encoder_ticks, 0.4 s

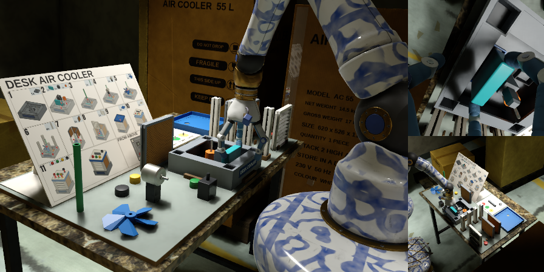R joints 26 36 -15 105 15 40 -50, 425 -277 85, 1 1 -100, 100 0 1, 87, tips 0 -53 147, 45 22 146, -46 23 146. Torso joints 538. Base. Camera 45 583 437, 47 -82 -32, -85 -52 6
2338,2457,1872,3247,2218,2508,1481,87,0,-53,147,45,22,146,-46,23,146,538,0,0,2048

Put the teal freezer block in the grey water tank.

2355,2464,1885,3256,2232,2486,1463,72,0,-52,147,35,20,145,-36,21,146,538,0,0,2048
